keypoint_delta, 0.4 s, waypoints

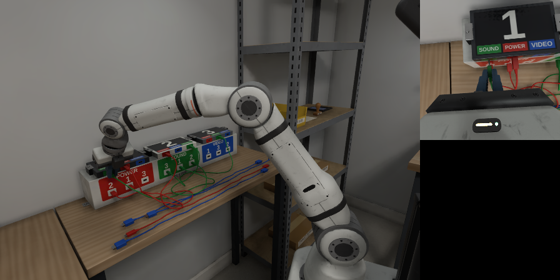R -344 350 754, -34 86 39, 75 0 66, 9. Camera 481, -1 31 95, 100 5 0

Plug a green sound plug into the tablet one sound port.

R495500507507500505494500494
